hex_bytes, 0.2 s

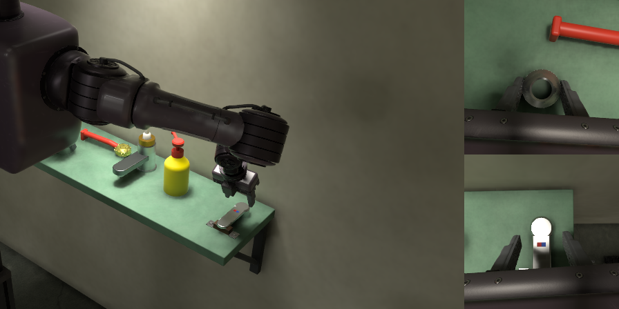R 105 901 1240, 21 90 37, 87 0 -49, 60. L -430 948 1515, 16 92 36, 91 0 -40, 53. Base. Camera 971, 5 53 85, 100 -9 0

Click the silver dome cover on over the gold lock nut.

8008008008008008007388268397C28008008009EB800800800
